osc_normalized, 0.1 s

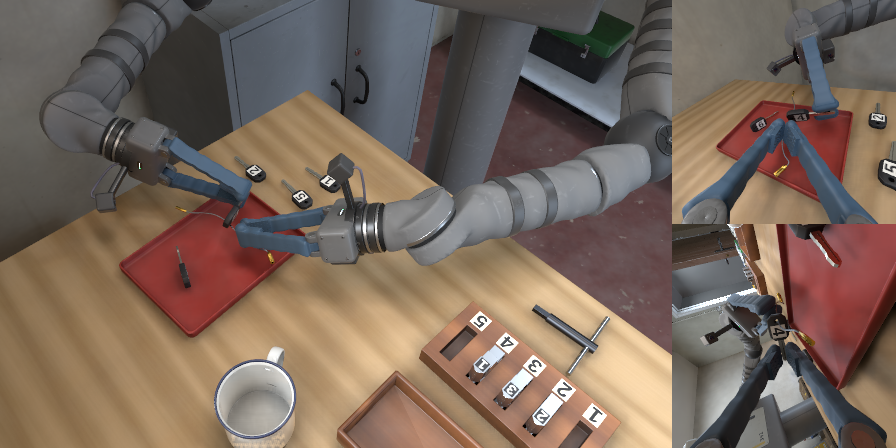R 566 -281 963, -5 96 -29, -10 -29 -95, 6. L 626 -242 958, 14 -94 -31, -93 -2 -37, 0. Camera 1046 7 1586, -59 -18 -78, -32 95 3

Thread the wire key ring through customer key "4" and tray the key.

[-0.002, -0.002, -0.006, 0.000, 0.000, 0.000, 1.00, -0.001, 0.000, -0.006, 0.000, 0.000, 0.000, 0.74]
